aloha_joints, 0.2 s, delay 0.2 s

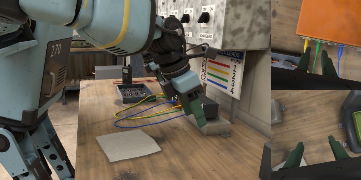R joints 124 62 -121 105 82 -53 32, 534 -347 147, 41 10 -91, 23 -97 0, 60. L joints 116 32 -120 111 63 -68 100, 501 166 95, 42 11 -90, 22 -98 -2, 26. Torso joints 489. Base. Camera 405 -869 363, -3 96 -28, 100 3 0
[2.019, 0.556, -2.091, 1.940, 1.102, -1.181, 1.752, 0.24, 2.157, 1.082, -2.113, 1.828, 1.432, -0.918, 0.560, 0.55, 0.489, 0.000, 0.000, 0.000]

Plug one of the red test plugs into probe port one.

[2.060, 0.897, -2.163, 2.046, 1.044, -1.087, 1.519, 0.24, 2.161, 1.083, -2.112, 1.830, 1.431, -0.922, 0.561, 0.55, 0.489, 0.000, 0.000, 0.000]
